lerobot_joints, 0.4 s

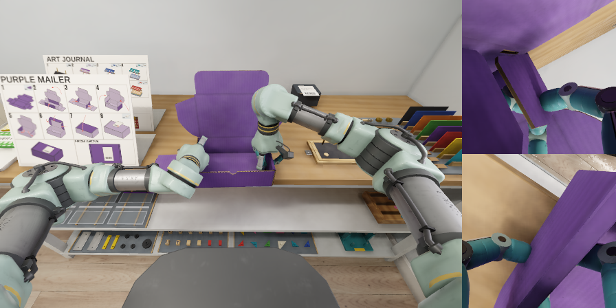R joints 81 22 -76 87 126 -131 18, 545 -120 17, 1 -9 -100, -2 100 -9, 6, tips 0 -16 132, 7 6 128, -6 6 127. L joints 71 33 -88 124 42 -112 35, 591 112 54, 91 1 -40, 0 100 1, 0, tips 0 9 133, 4 -5 132, -6 -5 132. Torso joints 232. Base. Head 0 43. Camera 108 0 474, 73 0 -68, 0 -100 0
{"right_j1.pos": 81.2, "right_j2.pos": 22.4, "right_j3.pos": -76.2, "right_j4.pos": 86.5, "right_j5.pos": 125.9, "right_j6.pos": -130.9, "right_j7.pos": 18.2, "right_grip.pos": 4, "right_thumb_x.pos": 0.0, "right_thumb_y.pos": -16.0, "right_thumb_z.pos": 131.7, "right_index_x.pos": 6.7, "right_index_y.pos": 5.5, "right_index_z.pos": 127.7, "right_middle_x.pos": -6.1, "right_middle_y.pos": 5.6, "right_middle_z.pos": 127.3, "left_j1.pos": 70.6, "left_j2.pos": 32.9, "left_j3.pos": -88.1, "left_j4.pos": 123.9, "left_j5.pos": 41.7, "left_j6.pos": -111.6, "left_j7.pos": 34.5, "left_grip.pos": 0, "left_thumb_x.pos": 0.0, "left_thumb_y.pos": 9.2, "left_thumb_z.pos": 132.6, "left_index_x.pos": 4.1, "left_index_y.pos": -5.3, "left_index_z.pos": 132.1, "left_middle_x.pos": -6.3, "left_middle_y.pos": -5.4, "left_middle_z.pos": 131.8, "t1.pos": 232.2, "forward.pos": 0.0, "left.pos": 0.0, "turn_left.pos": 0.0, "pan.pos": -0.1, "tilt.pos": 42.6}

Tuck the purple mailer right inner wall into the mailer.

{"right_j1.pos": 79.3, "right_j2.pos": 24.4, "right_j3.pos": -72.5, "right_j4.pos": 87.3, "right_j5.pos": 125.3, "right_j6.pos": -128.5, "right_j7.pos": 15.0, "right_grip.pos": 9, "right_thumb_x.pos": 0.0, "right_thumb_y.pos": -19.7, "right_thumb_z.pos": 130.9, "right_index_x.pos": 9.8, "right_index_y.pos": 7.8, "right_index_z.pos": 127.9, "right_middle_x.pos": -9.2, "right_middle_y.pos": 7.9, "right_middle_z.pos": 127.4, "left_j1.pos": 69.9, "left_j2.pos": 32.6, "left_j3.pos": -88.8, "left_j4.pos": 123.6, "left_j5.pos": 39.6, "left_j6.pos": -111.7, "left_j7.pos": 35.0, "left_grip.pos": 3, "left_thumb_x.pos": 0.0, "left_thumb_y.pos": -5.4, "left_thumb_z.pos": 121.4, "left_index_x.pos": -12.0, "left_index_y.pos": 6.9, "left_index_z.pos": 114.6, "left_middle_x.pos": 10.6, "left_middle_y.pos": 5.8, "left_middle_z.pos": 116.0, "t1.pos": 232.0, "forward.pos": 0.0, "left.pos": 0.0, "turn_left.pos": 0.0, "pan.pos": -0.1, "tilt.pos": 42.6}
